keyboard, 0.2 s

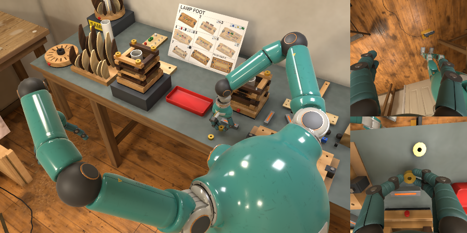R 154 1072 939, 1 100 -1, -83 1 55, 16, tips 0 -17 145, 12 15 146, -12 16 146. L -391 755 602, 0 100 1, 84 -1 54, 126, tips 0 75 145, 12 -74 147, -12 -74 147. Base. Camera 1112, -4 73 69, 100 5 0

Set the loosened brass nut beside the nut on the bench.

R> f16 e1 x15
